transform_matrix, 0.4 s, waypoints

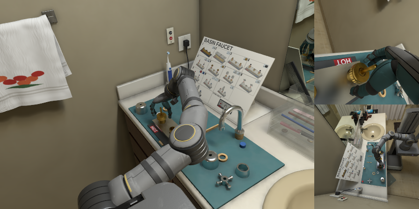R 406 -350 73, 0 0 -100, 83 55 0, 60, tips 13 3 104, 20 76 105, 5 76 105. Base. Camera -302 -14 630, 77 -35 -54, -47 -87 -11
matrix: -0.552 0.834 0.001 0.406 0.834 0.552 -0.002 -0.350 -0.002 0.000 -1.000 0.073; gripper: 0.060; thumb: 0.013 0.003 0.104; index: 0.020 0.076 0.105; middle: 0.005 0.076 0.105
base: 0.000 0.000 0.000

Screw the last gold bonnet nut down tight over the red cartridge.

matrix: -0.774 0.633 0.002 0.403 0.633 0.774 0.000 -0.346 -0.001 0.001 -1.000 0.074; gripper: 0.061; thumb: 0.012 0.002 0.104; middle: 0.005 0.075 0.105
